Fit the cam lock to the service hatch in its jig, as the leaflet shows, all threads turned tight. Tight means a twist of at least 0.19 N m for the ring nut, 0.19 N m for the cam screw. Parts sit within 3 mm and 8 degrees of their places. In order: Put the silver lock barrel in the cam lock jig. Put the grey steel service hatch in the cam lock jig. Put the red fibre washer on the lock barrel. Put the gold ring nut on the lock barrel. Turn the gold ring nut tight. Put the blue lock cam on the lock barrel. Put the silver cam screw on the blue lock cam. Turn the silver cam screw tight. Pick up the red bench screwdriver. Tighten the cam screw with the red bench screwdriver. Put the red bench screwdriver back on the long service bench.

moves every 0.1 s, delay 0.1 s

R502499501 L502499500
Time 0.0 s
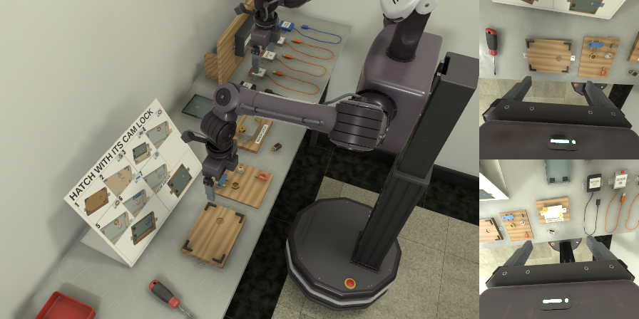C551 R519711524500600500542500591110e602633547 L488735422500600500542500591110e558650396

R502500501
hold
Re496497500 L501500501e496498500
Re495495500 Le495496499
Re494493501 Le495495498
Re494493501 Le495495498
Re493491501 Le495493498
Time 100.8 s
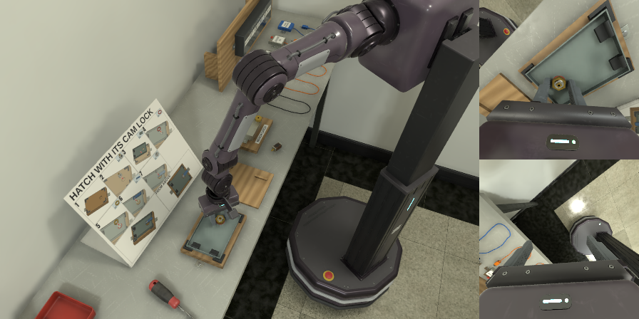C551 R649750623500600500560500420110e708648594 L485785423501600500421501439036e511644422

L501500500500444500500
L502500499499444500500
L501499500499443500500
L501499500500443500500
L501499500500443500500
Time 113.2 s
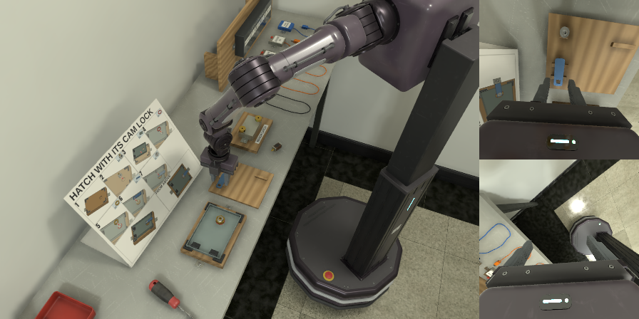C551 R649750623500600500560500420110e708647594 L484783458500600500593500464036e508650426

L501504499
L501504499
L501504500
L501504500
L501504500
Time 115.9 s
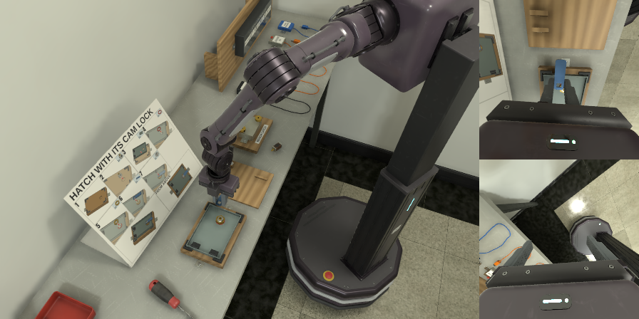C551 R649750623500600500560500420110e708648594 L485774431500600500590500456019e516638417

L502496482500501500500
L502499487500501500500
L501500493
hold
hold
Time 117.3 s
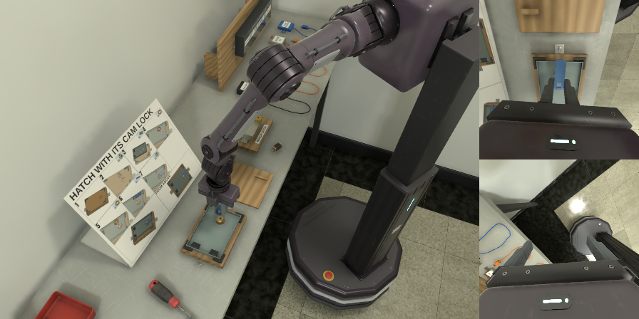C551 R649750623500600500560500420110e708648594 L486773423500600499589500454019e518635416

L502503500
L501504500
L501505499
L501505499
L501504500
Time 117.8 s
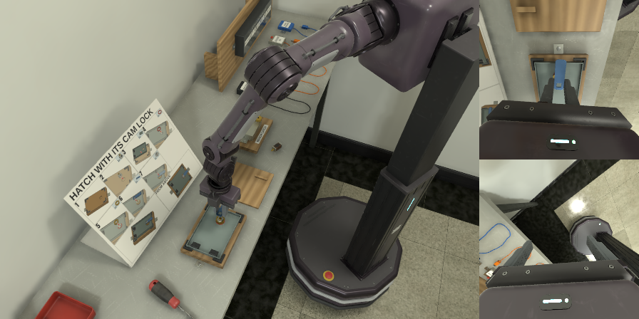C551 R649750623500600500560500420110e708648594 L486776423499600498588500453019e517637417

L501504500
L501504499
L501504499
L501505500
L501505500
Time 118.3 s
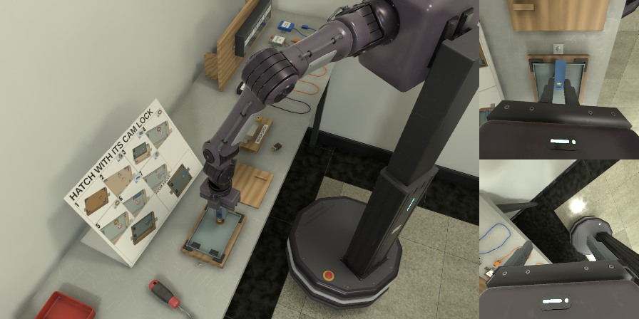C551 R649750623500600500560500420110e708648594 L486779423499600498588500453019e515639418

L501504500
L501504499
L501505499
L501505500
L501504500
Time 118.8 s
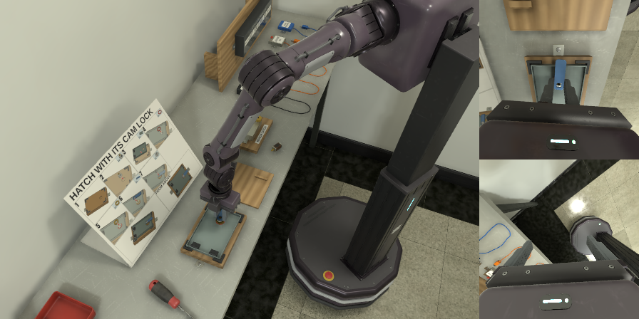C551 R649750623500600500560500420110e708648594 L486782424499600498588500453019e514641419

L501503499
hold
L501500499
hold
hold
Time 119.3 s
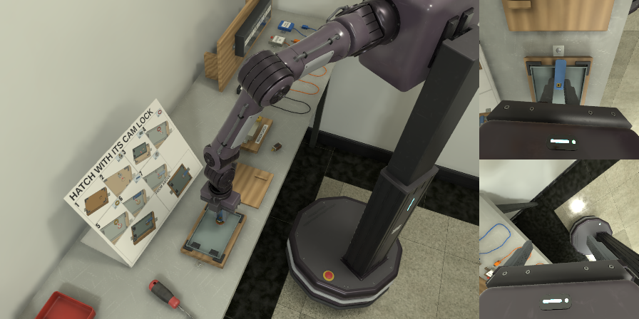C551 R649750623500600500560500420110e708648594 L486782424499600498588500453019e513642420

hold
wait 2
L500500499500497501500
L500500499500494501500
L501499500500496500500
L501499500
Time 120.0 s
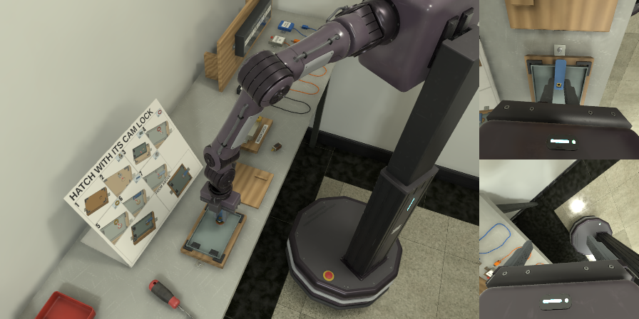C551 R649750623500600500560500420110e708648594 L486783423499600498590500457019e513642420

hold
hold
L501500500501503499500
L501501500501505499500
hold
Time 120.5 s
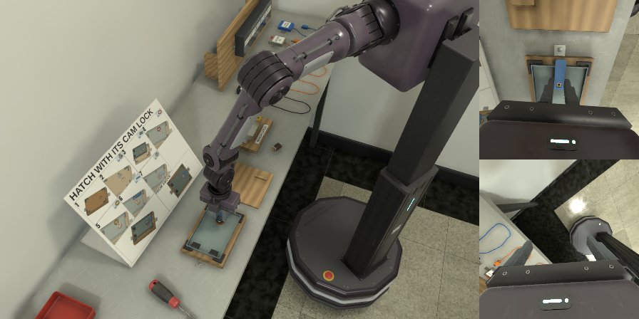C551 R649750623500600500560500420110e708648594 L486783424500600498589499455019e513642420

hold
L501499499500499500500
L501499499500498500500
L501499499501498500500
L502499499
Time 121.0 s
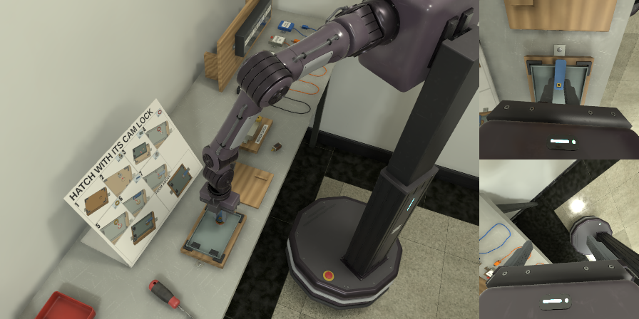C551 R649750623500600500560500420110e708648594 L486783424500600499590499456019e513642420

L502499499500499500500
hold
L502500500500501500500
L502500500500503500500
L502499500500503500500
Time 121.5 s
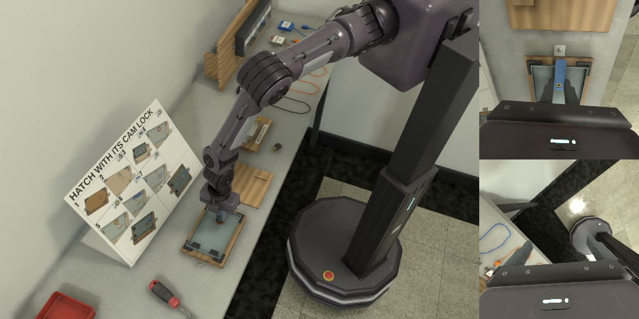C551 R649750623500600500560500420110e708648594 L486783424500600499589500455019e513642420

L501499501500503500500
L501499501500503500500
L501499501500503500500
L500499500
L500499500500501500500
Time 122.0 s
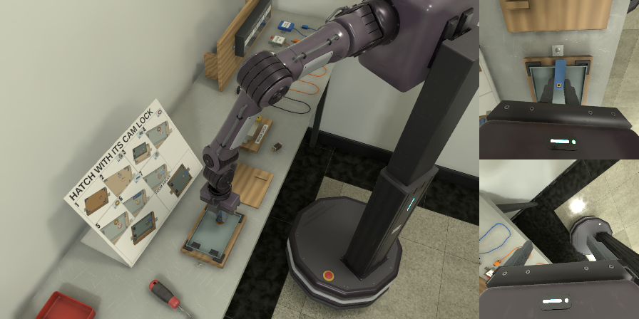C551 R649750623500600500560500420110e708648594 L486783424500600499587499450019e513642420

hold
L501499499500499500500
hold
L501499499500498500500
L501499499500497500500
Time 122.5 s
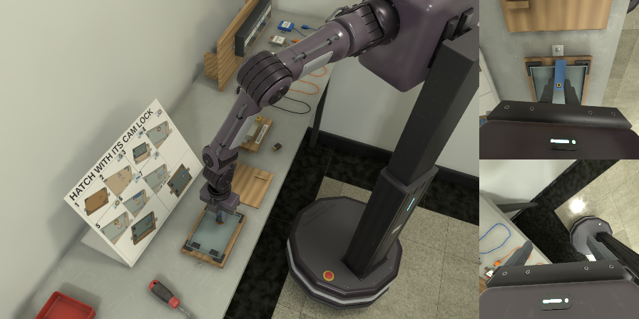C551 R649750623500600500560500420110e708648594 L486783424500600499587499451019e513642420

L501500499500497500500
hold
L501499500
hold
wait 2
L501499500501501501500
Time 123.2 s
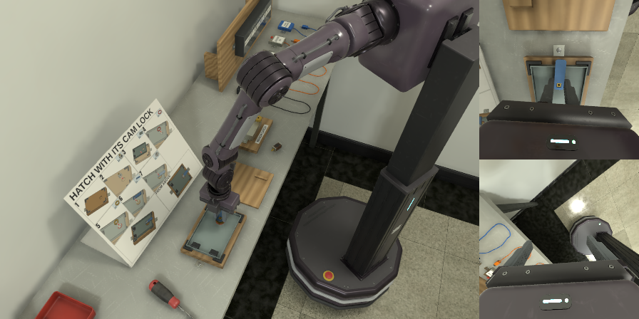C551 R649750623500600500560500420110e708648594 L486783424501600498589499454019e513642420

hold
L501500500
L501501499
hold
hold
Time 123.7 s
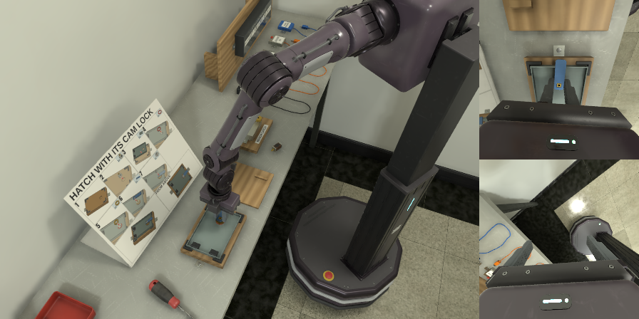C551 R649750623500600500560500420110e708648594 L486783424500600499588500453019e513642420

L501501500500497500500
L501501500500494500500
hold
hold
L501500499
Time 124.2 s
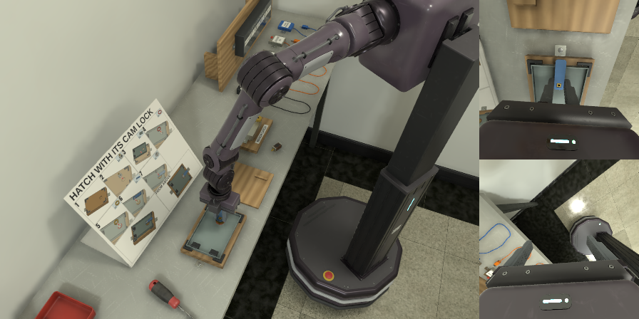C551 R649750623500600500560500420110e708648594 L486783424500600499591500458019e513643420

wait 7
L501499500500500500510
L501499500500500500509
hold
hold
hold
hold
hold
L501493502500496500500
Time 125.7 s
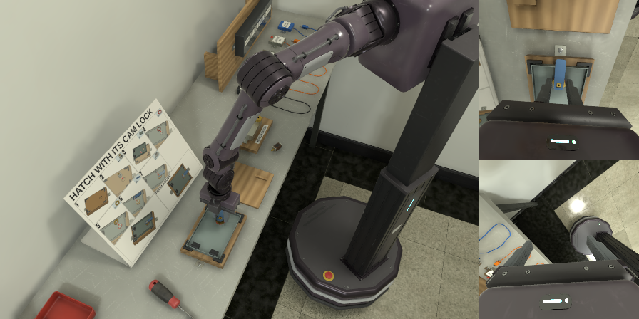C551 R649750623500600500560500420110e708648594 L486783424500600499591500458028e513642420

L502483506500490500500
L503481517500480500500
L506488531500469500500
L506494540500463500500
L506498541500462500500
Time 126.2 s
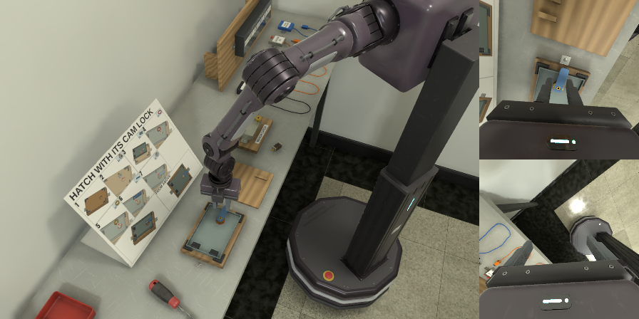C551 R649750623500600500560500420110e708648594 L487776434500600499600500494028e516639418

L506500541500462500500
L506500541500462500500
L506499540500462501500
L507499540500462501500
L507500541501461500500
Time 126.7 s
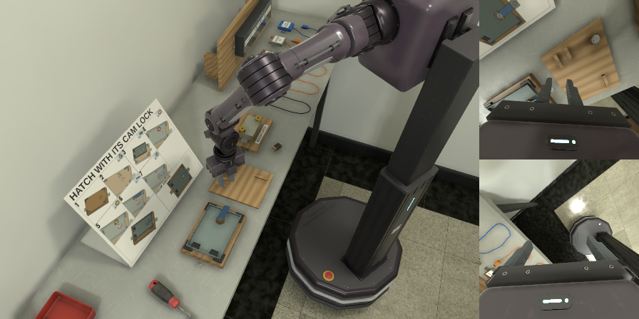C551 R649750623500600500560500420110e708648594 L490776455500600499582500557028e513644420

L506500541501461500500
L505501537500464500500
L505504533500468500500
L504508522500476500500
L502512510500486500500
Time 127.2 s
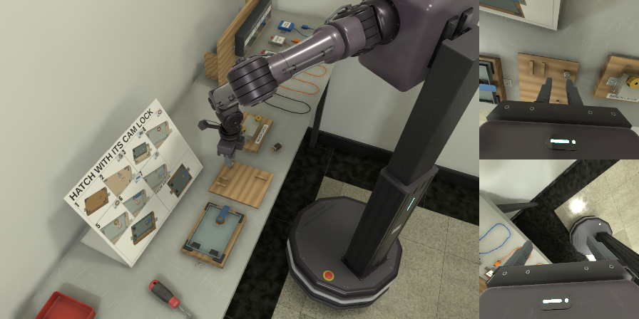C551 R649750624500600500560500420110e708648594 L493778478500600500523500597028e506653430

L501511502501493500500
hold
hold
hold
hold
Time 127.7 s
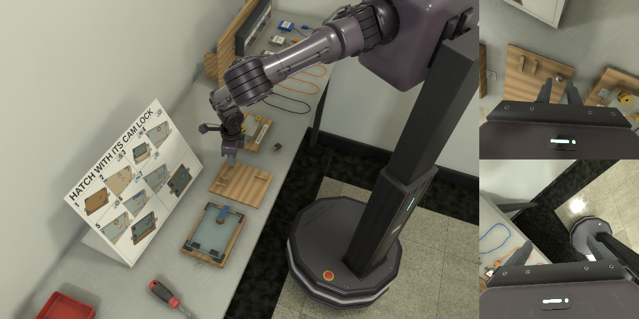C551 R649750623500600500560500420110e709648594 L493781479500600501513499599028e505654431

hold
hold
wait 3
L501500499499500501485
L500501500
L499503501
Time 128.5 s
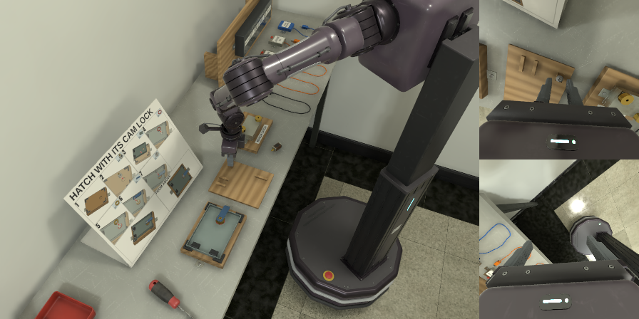C551 R649750623500600500560500420110e709648594 L493781479500600500513500599028e505654431

L500503500
L501503499
L501504499
L501504499
L500504499
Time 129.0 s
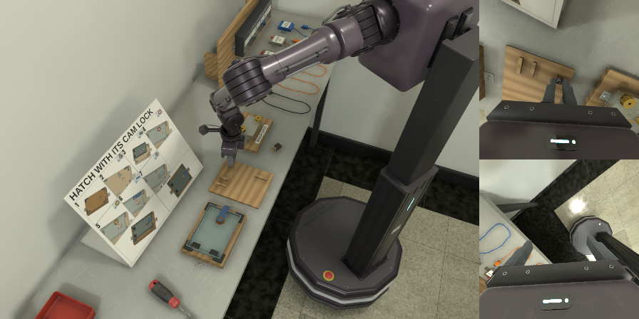C551 R649750623500600500560500420110e709648594 L493784479500600500513500599013e504656433

L500504499
L501503500
L501502500
L501499499
hold
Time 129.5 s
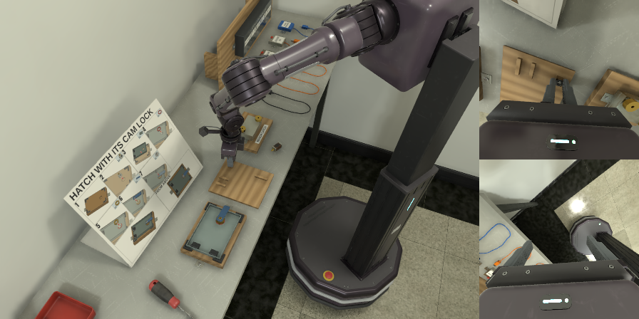C551 R649750623500600500560500420110e709648594 L493785479500600500513500599013e504657434

hold
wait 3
L501500500500500500487
hold
hold
hold
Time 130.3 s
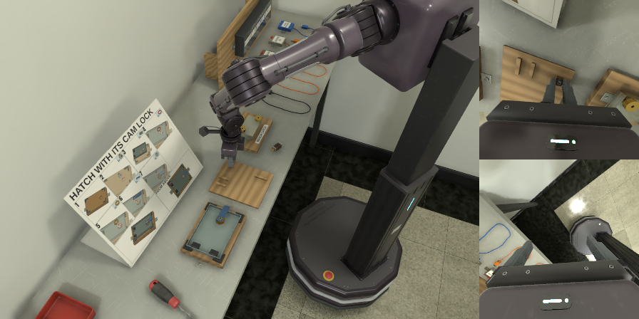C551 R649750623500600500560500420110e709648594 L493785480500600500513500599013e504657434

hold
hold
hold
L500491498
L500479498500498500500
L500474488500494500500
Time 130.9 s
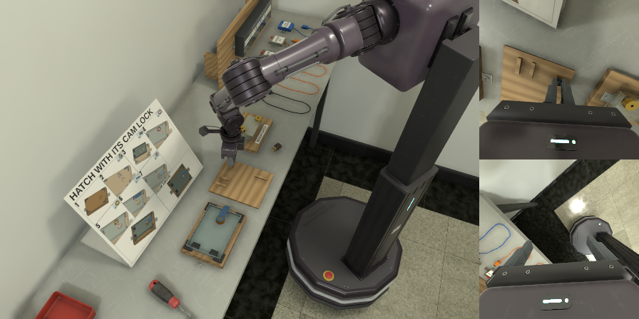C551 R649750624500600500560500420110e709648594 L493784479500600500513501599008e504656433

L498476471500488500500
L495484455501484500500
L494493444501483500500
L493498440500483500500
L493499440500483500500
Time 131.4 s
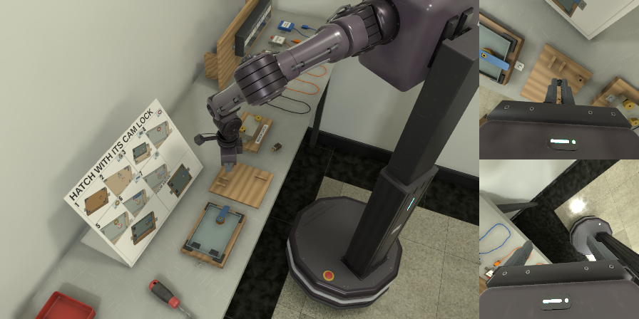C551 R649750623500600500560500420110e709648594 L491774461500600500490500599008e512644421

L494499444500484500500
L494499450500485500500
L495499457500487500500
L497499465500490500500e506496495
L498499472500492500500e505500495
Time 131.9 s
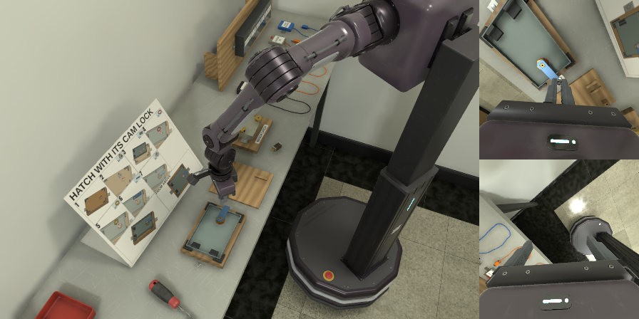C551 R649750623500600500560500420110e708648594 L487774432500600500461500592008e517637416

L498499480500494500500
L499499488499496501500
L501500495
L501500499500500500500
hold
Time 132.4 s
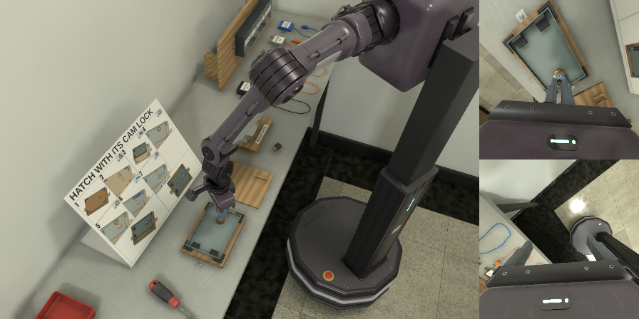C551 R649750623500600500560500420110e708647594 L486774422500600499452500588008e519636415

hold
hold
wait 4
L501505500
L501510500
L501511499
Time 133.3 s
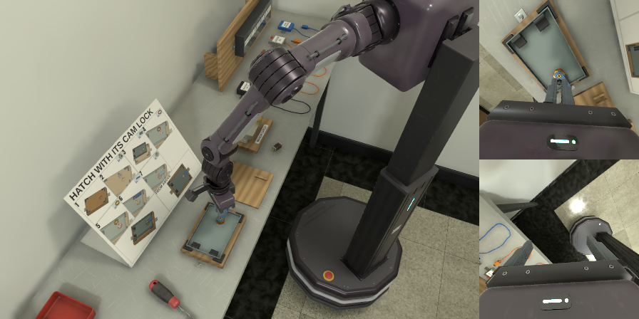C551 R649750623500600500560500420110e708647594 L486775423500600500452500588008e518637415

L500509499
hold
L501500500
hold
hold
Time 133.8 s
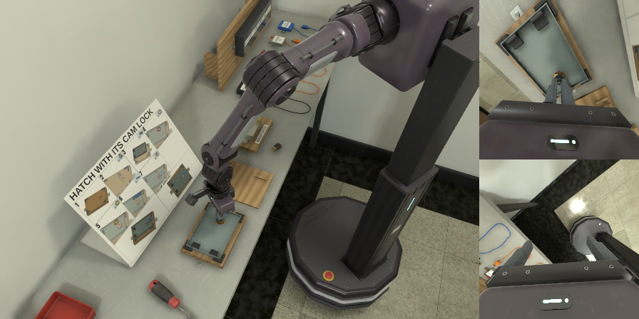C551 R649750623500600500560500420110e708647594 L485779423500600500452500588008e516640417

hold
L500500500
L500501500
L501502500
L501503500
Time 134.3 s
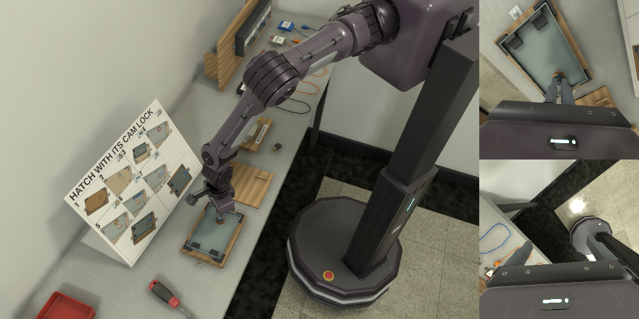C551 R649750623500600500560500420110e708647594 L485779423500600500452500588008e516640417

L501503499
L501503499
L501503499
L501503500
hold
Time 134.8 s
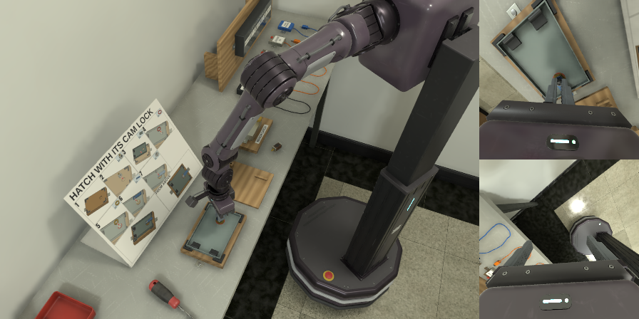C551 R649750623500600500560500420110e708647594 L485781423500600500452500588008e515641418

L501499500
hold
hold
hold
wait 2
L501500500500523500500
